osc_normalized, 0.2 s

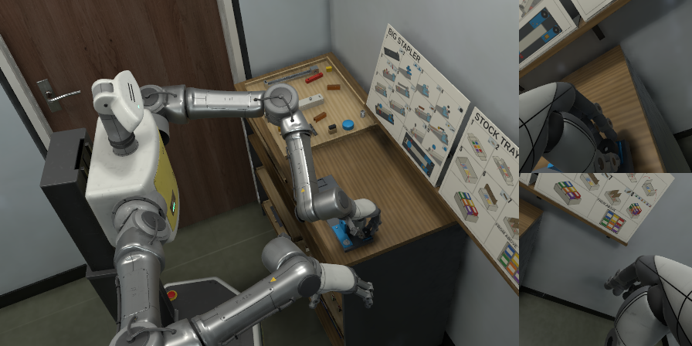R 532 -422 253, 0 0 -100, 100 -1 0, 104, tips 9 -10 133, 25 112 135, 7 113 135, -11 113 131. L 669 -96 43, 0 0 -100, -87 -50 0, 16, tips 16 -34 133, 26 -65 135, 5 -68 135, -11 -46 60. Base. Camera 442 -1109 1428, -3 69 -72, 99 -9 -13

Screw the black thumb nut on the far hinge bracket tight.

[0.000, -0.002, -0.001, 0.000, 0.000, 0.000, -1.00, 0.000, 0.000, 0.000, 0.000, 0.000, 0.000, 0.000, 0.000, 0.000, 0.000, 0.000, 0.000, -0.006, 0.004, -0.001, 0.003, -0.001, -0.211, 1.00, 0.000, 0.000, 0.000, 0.000, 0.000, 0.000, 0.000, 0.000, 0.000, 0.000, 0.000, 0.000, 0.000, 0.000, 0.000]
